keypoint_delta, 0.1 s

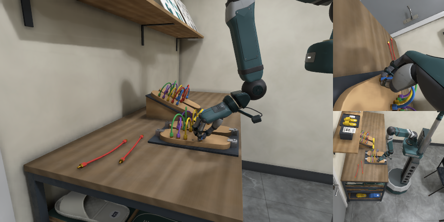R 128 259 667, -29 90 32, -93 -18 -33, 2, tips 16 38 124, 24 56 126, 6 54 125. Base. Camera 307, 0 25 97, 100 -1 0

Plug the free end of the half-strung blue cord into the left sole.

R499501500515502505487497495t499492501i500506499m500510501 B500500500
